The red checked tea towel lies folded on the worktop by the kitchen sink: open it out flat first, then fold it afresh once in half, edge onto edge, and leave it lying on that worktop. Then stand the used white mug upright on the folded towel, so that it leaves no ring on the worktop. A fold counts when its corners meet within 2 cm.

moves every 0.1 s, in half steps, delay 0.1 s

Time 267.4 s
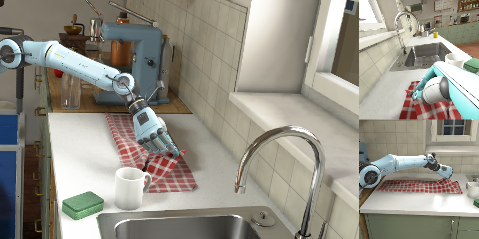C520 R514654606569572500500500400000t519548650i520564650m508554575r488551567l474550560e368609678

R527510444499528485500t500516495i502485495
R521514448498526489500
R513512464
R505508481499510496500
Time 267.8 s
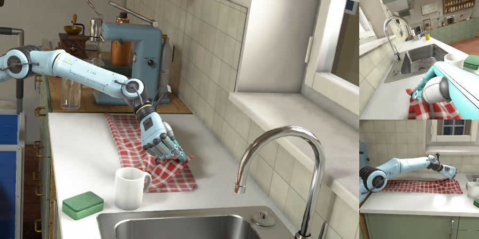C520 R518656597573568489485500401000t519548650i520563650m508554575r488551567l474550560e375616675

hold
hold
hold
hold
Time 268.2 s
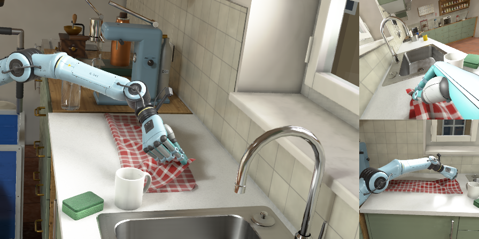C520 R519656596573567488484500401000t519548650i520563650m508554575r488551567l474550560e375617675

hold
R505504493499502497500
R514510486498504493500
R521514478499506491500
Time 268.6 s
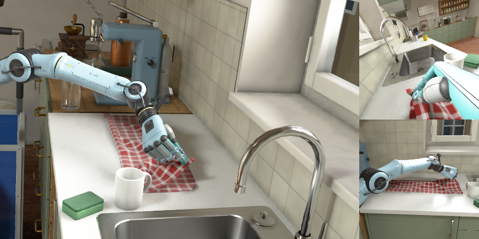C520 R520656595574566487483500401000t519548650i520563650m508554575r488551567l474550560e376618675

R522516476497508490500
R522516476499508491500
R518518479498508493500
R516520480
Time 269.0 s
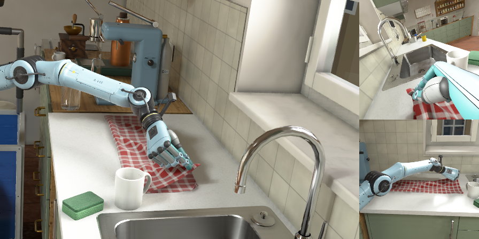C520 R524659591576563484479500402000t519548650i520563650m508554575r488551567l474550560e381624673

R512520483499506497500
R510522484
R509520486501506498500
R506516489
